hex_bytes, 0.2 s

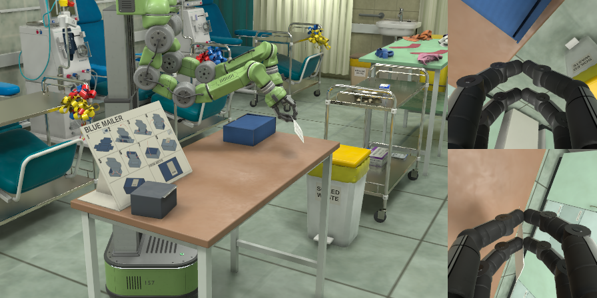R 289 648 2334, 64 76 -5, 76 -65 -5, 0, tips 18 -5 146, 18 8 146, -18 7 146, -18 -6 146. L 262 660 2605, 25 96 -10, -10 13 99, 0, tips 19 6 146, 18 -6 146, -18 -7 146, -18 6 146. Base. Camera 794, 0 32 95, 100 0 0

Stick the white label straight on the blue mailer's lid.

A6182C82A7618D9722FFF800800800800800800800800800800800800800800800800800800FEE800800800800800800800800800800800800800800800
